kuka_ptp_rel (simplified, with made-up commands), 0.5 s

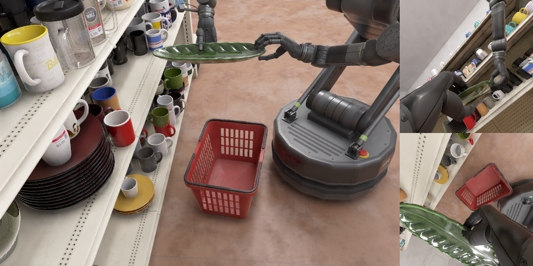R joints 33 78 -71 96 -25 16 -100, 442 -349 670, 70 71 -8, -6 -5 -100, 0, tips 15 45 122, 18 59 125, 5 60 125, -13 60 121, -28 55 108. L joints 41 8 -115 83 -89 -72 116, 318 -168 674, 73 -58 -36, -18 34 -92, 34, tips 15 -22 124, 21 -71 126, 4 -71 126, -12 -72 122, -28 -74 109. Torso joints 202. Camera 1135 574 1231, -44 -63 -64, -77 63 -8

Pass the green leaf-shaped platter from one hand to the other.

R: SET_little({little_x -1.3, little_y 0.0, little_z 0.6})
L: PTP_REL {A1 0.30, A2 -1.13, A3 0.58, A4 -1.88, A5 0.32, A6 0.74, A7 1.03}
L: GRIP(13.5)
L: SET_thumb({thumb_x 0.0, thumb_y -9.4, thumb_z 0.0})
L: SET_index({index_x 0.0, index_y 11.5, index_z 0.8})
L: SET_middle({middle_x 0.0, middle_y 11.9, middle_z -0.1})
L: SET_ring({ring_x 0.0, ring_y 9.9, ring_z 0.0})
L: SET_little({little_x -0.2, little_y 10.2, little_z 0.0})
